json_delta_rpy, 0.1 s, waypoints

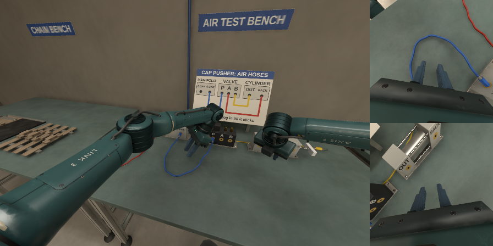R 531 -272 101, 37 -35 -86, -68 -73 0, 28. L 523 64 71, -23 45 -86, 89 46 1, 28. Base. Camera 118 14 472, 84 14 -52, 16 -99 0

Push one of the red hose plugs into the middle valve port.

{"left": {"position": {"x": 0.0, "y": -0.2, "z": 0.1}, "rotation": {"roll": 0.0, "pitch": 0.0, "yaw": -0.1}}, "base": {"forward": 0.0, "left": 0.0, "turn_left": 0.2}}
